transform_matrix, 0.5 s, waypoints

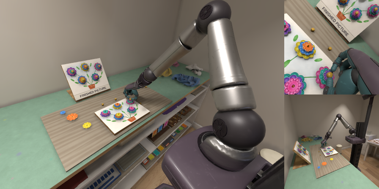R 590 53 51, 0 0 -100, 88 47 0, 9, tips 18 29 107, 18 60 108, 7 45 63, -10 43 56, -22 42 51. Base. Camera -3 366 542, 69 -47 -56, -51 -86 9
matrix: -0.473 0.881 0.000 0.590 0.881 0.473 0.000 0.053 0.000 0.000 -1.000 0.051; gripper: 0.009; thumb: 0.018 0.029 0.107; index: 0.018 0.060 0.108; middle: 0.007 0.045 0.063; ring: -0.010 0.043 0.056; little: -0.022 0.042 0.051
base: 0.000 0.000 0.000

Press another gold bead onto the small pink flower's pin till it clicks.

matrix: -0.327 0.945 -0.001 0.573 0.945 0.327 -0.002 0.015 -0.002 -0.001 -1.000 0.067; gripper: 0.013; thumb: 0.017 0.027 0.106; index: 0.017 0.067 0.108; middle: 0.007 0.044 0.073; ring: -0.010 0.040 0.064; little: -0.021 0.040 0.057
